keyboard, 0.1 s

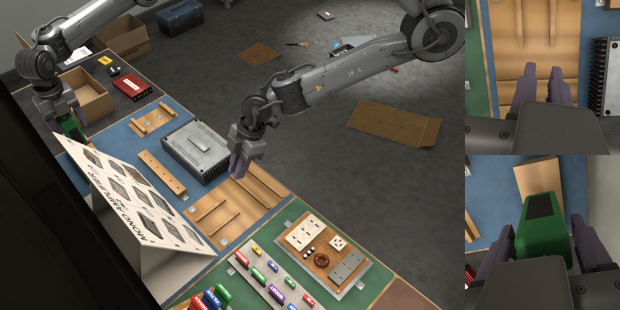R -505 688 740, 1 100 -2, -76 0 -65, 64. L -37 736 595, -30 94 -17, -50 0 86, 17. Base. Camera 868, -5 75 66, 100 7 0

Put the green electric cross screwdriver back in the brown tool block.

R> d2 r22 w1
